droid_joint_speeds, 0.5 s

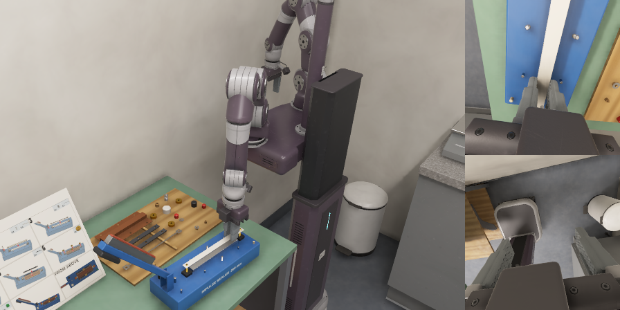R joints 20 3 20 129 0 28 -20, 303 -279 253, 0 0 -100, 0 -100 0, 94. L joints 119 32 28 117 4 4 -37, -77 442 104, 1 0 -100, 100 -7 1, 17. Torso joints 786. Base. Camera -810 1409 1127, 52 -68 -51, -77 -63 5

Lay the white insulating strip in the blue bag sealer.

[0.00, 0.00, 0.00, 0.00, 0.00, 0.00, 0.00, 0.00, 0.00, 0.03, 0.17, -0.16, 0.13, -0.05, -0.14, 0.84, 0.000, 0.000, 0.000, 0.000]
